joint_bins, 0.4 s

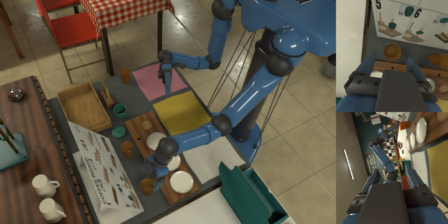R joints 11 -6 124 83 -80 29, 458 -65 995, 39 92 -3, -3 -2 -100, 73. L joints 8 46 71 3 -97 -7, 737 301 929, 35 0 -94, 1 -100 0, 87. Torso joints 588. Base. Camera 949 785 2130, -30 -51 -81, -88 47 3

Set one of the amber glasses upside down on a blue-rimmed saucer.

133 131 124 139 120 122 206 127 127 123 128 133 128 236 128 128 128 128
